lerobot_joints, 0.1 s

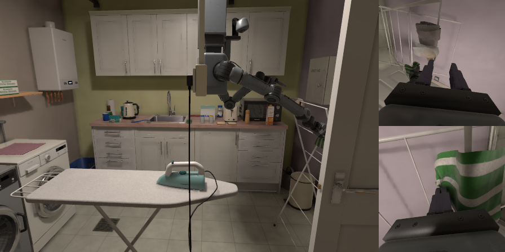R joints 68 6 -119 24 -12 -18 38, 818 -228 1061, 82 -13 -56, -55 9 -83, 2. L joints 30 15 -25 122 -28 -80 -37, 591 87 1385, 89 -15 -43, 42 -7 90, 40. Torso joints 673. Base. Camera -308 -1613 1497, 9 97 -23, 100 -9 0
{"right_j1.pos": 68.0, "right_j2.pos": 6.3, "right_j3.pos": -119.4, "right_j4.pos": 23.7, "right_j5.pos": -11.8, "right_j6.pos": -18.4, "right_j7.pos": 37.7, "right_grip.pos": 2, "left_j1.pos": 30.1, "left_j2.pos": 15.2, "left_j3.pos": -25.4, "left_j4.pos": 122.3, "left_j5.pos": -28.3, "left_j6.pos": -80.0, "left_j7.pos": -36.9, "left_grip.pos": 43, "t1.pos": 673.2, "forward.pos": 0.0, "left.pos": 0.0, "turn_left.pos": 0.0}

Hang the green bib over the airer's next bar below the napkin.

{"right_j1.pos": 68.7, "right_j2.pos": 7.1, "right_j3.pos": -119.4, "right_j4.pos": 25.5, "right_j5.pos": -12.1, "right_j6.pos": -19.1, "right_j7.pos": 37.8, "right_grip.pos": 41, "left_j1.pos": 30.1, "left_j2.pos": 15.2, "left_j3.pos": -25.4, "left_j4.pos": 122.3, "left_j5.pos": -28.3, "left_j6.pos": -80.0, "left_j7.pos": -36.9, "left_grip.pos": 43, "t1.pos": 673.2, "forward.pos": 0.0, "left.pos": 0.0, "turn_left.pos": 0.0}
